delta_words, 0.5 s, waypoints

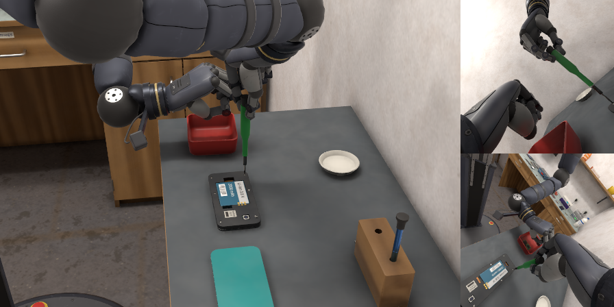R 23 468 830, 4 100 6, -51 -3 86, 1, tips 15 37 124, 15 61 125, 7 45 63, -10 43 56, -22 42 51. L 20 528 946, 85 49 20, -51 86 5, 0, tips 21 -44 81, 17 -48 124, 6 -44 74, -10 -40 66, -23 -38 60. Base. Camera 1489, 0 56 83, 100 1 0

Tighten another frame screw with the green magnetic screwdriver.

R left 1 down 3 near 3 cw 33 close 1t502517494i503481493m500500500r500499500l501499501 L right 0t500500500i500500501m500500501r500500500l500500500 B500500500
